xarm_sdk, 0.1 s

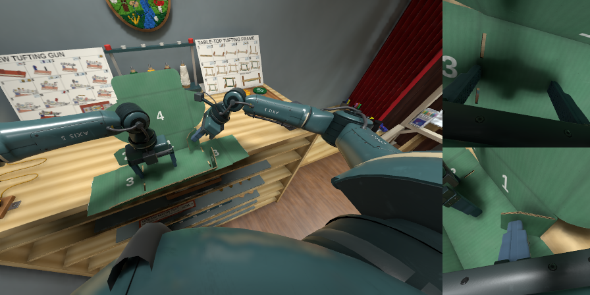R 522 -104 62, 27 62 -74, 91 -42 -2, 0. L 470 47 15, 1 0 -100, 5 -100 0, 100. Base. Camera 102 -32 429, 65 -28 -71, -39 -92 0
right.set_servo_cartesian([521.9, -104.3, 62.3, -178.6, -42.4, 64.5])
right.set_gripper_position(0)
left.set_servo_cartesian([470.5, 47.3, 14.9, -179.9, -0.8, 2.9])
left.set_gripper_position(775)
base.move(0.0, 0.0, 0.0)

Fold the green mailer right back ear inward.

right.set_servo_cartesian([534.7, -88.3, 55.4, -178.4, -40.4, 60.1])
right.set_gripper_position(3)
left.set_servo_cartesian([468.4, 47.1, 2.8, -180.0, -0.2, 2.7])
left.set_gripper_position(773)
